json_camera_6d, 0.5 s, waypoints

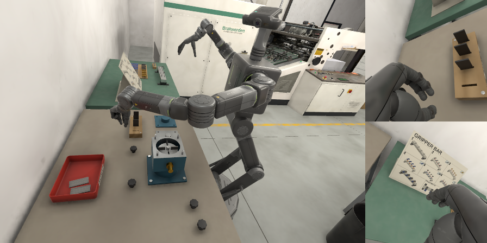R 34 -488 1269, -13 83 54, -99 -12 -5, 96, tips 15 -12 123, 21 106 124, 4 106 125, -13 107 122, -28 104 102. L -296 9 885, -13 84 54, 63 48 -61, 15, tips 15 -32 124, 24 -62 126, 6 -62 125, -10 -40 66, -21 -39 60. Base. Camera 641, 13 -83 -54
{"right": {"position": [0.034, -0.488, 1.269], "rotation": [-0.022, 0.543, -0.839, -0.992, -0.119, -0.051], "gripper": 0.096, "thumb": [0.015, -0.012, 0.123], "index": [0.021, 0.106, 0.124], "middle": [0.004, 0.106, 0.125], "ring": [-0.013, 0.107, 0.122], "little": [-0.028, 0.104, 0.102]}, "left": {"position": [-0.296, 0.009, 0.885], "rotation": [0.766, -0.260, 0.588, 0.630, 0.485, -0.607], "gripper": 0.015, "thumb": [0.015, -0.032, 0.124], "index": [0.024, -0.062, 0.126], "middle": [0.006, -0.062, 0.125], "ring": [-0.010, -0.040, 0.066], "little": [-0.021, -0.039, 0.060]}, "base": [0.000, 0.000, 0.000]}

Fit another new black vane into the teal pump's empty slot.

{"right": {"position": [0.033, -0.489, 1.269], "rotation": [-0.022, 0.543, -0.840, -0.991, -0.120, -0.051], "gripper": 0.096, "thumb": [0.015, -0.012, 0.123], "index": [0.021, 0.106, 0.124], "middle": [0.004, 0.106, 0.125], "ring": [-0.013, 0.107, 0.122], "little": [-0.028, 0.104, 0.102]}, "left": {"position": [-0.259, -0.041, 0.978], "rotation": [0.971, -0.006, 0.237, 0.200, 0.556, -0.807], "gripper": 0.015, "thumb": [0.015, -0.031, 0.124], "index": [0.024, -0.062, 0.126], "middle": [0.006, -0.062, 0.125], "ring": [-0.010, -0.041, 0.065], "little": [-0.021, -0.039, 0.060]}, "base": [0.000, 0.000, 0.000]}
